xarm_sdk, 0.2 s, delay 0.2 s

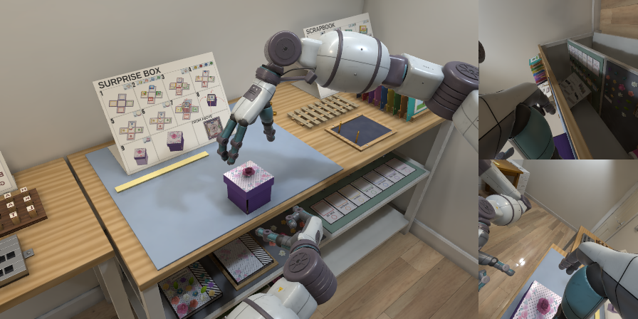R 789 -56 1016, 0 -1 -100, 0 100 -1, 119, tips 21 -14 152, 30 130 153, 6 130 154. L 656 -52 847, 94 -5 -33, 5 100 -1, 75, tips 21 7 153, 21 -122 155, 8 -55 93. Base. Camera 232 449 1548, 61 -51 -61, -64 -77 0
right.set_servo_cartesian([788.6, -56.3, 1016.3, -179.5, 0.1, 179.8])
right.set_gripper_position(850)
right.move_thumb(21.3, -14.2, 151.7)
right.move_index(30.1, 129.5, 153.4)
right.move_middle(5.8, 130.2, 154.3)
left.set_servo_cartesian([655.9, -51.9, 846.7, -177.8, 70.5, 179.2])
left.set_gripper_position(537)
left.move_thumb(20.7, 7.2, 152.9)
left.move_index(21.0, -122.3, 154.6)
left.move_middle(8.4, -54.6, 92.6)
base.move(0.0, 0.0, 0.0)

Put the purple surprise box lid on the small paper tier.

finish()
